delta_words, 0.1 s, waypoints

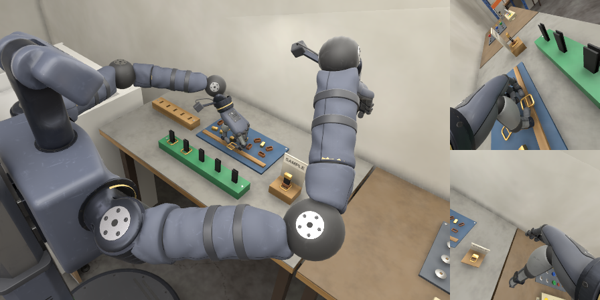R 282 469 657, 0 100 0, 73 0 68, 96, tips 15 -12 123, 21 106 124, 4 106 125, -13 107 122, -28 104 102. L 56 789 919, 0 100 0, -75 0 66, 15, tips 17 -25 107, 17 -66 108, 6 -43 73, -10 -40 66, -22 -39 59. Base. Camera 802, 2 66 75, 100 -3 0

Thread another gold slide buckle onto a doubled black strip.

R away 1 L up 2 close 15t500495498i501505498m500500498r500500497l501500497 B500500500
